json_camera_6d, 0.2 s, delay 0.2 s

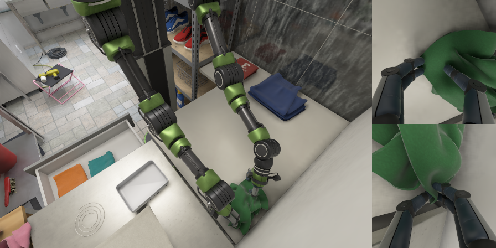R 192 394 711, 57 72 41, 62 -4 -78, 0, tips 0 -6 146, 12 5 147, -12 6 147. L 299 280 804, 2 57 82, -18 81 -56, 38, tips 0 28 146, 12 -27 147, -12 -27 147. Base. Camera 1710, -2 -57 -82
{"right": {"position": [0.192, 0.394, 0.711], "rotation": [0.544, -0.697, 0.466, 0.619, -0.041, -0.784], "gripper": 0.000, "thumb": [0.000, -0.006, 0.146], "index": [0.012, 0.005, 0.147], "middle": [-0.012, 0.006, 0.147]}, "left": {"position": [0.299, 0.280, 0.804], "rotation": [0.983, 0.137, -0.122, -0.182, 0.808, -0.561], "gripper": 0.038, "thumb": [0.000, 0.028, 0.146], "index": [0.012, -0.027, 0.147], "middle": [-0.012, -0.027, 0.147]}, "base": [0.000, 0.000, 0.000]}

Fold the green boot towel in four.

{"right": {"position": [0.192, 0.394, 0.711], "rotation": [0.545, -0.697, 0.466, 0.619, -0.040, -0.784], "gripper": 0.000, "thumb": [0.000, 0.022, 0.129], "index": [0.012, -0.016, 0.135], "middle": [-0.012, -0.017, 0.136]}, "left": {"position": [0.299, 0.286, 0.811], "rotation": [0.982, 0.142, -0.124, -0.188, 0.808, -0.559], "gripper": 0.038, "thumb": [0.000, 0.028, 0.146], "index": [0.012, -0.027, 0.147], "middle": [-0.012, -0.027, 0.147]}, "base": [0.000, 0.000, 0.000]}
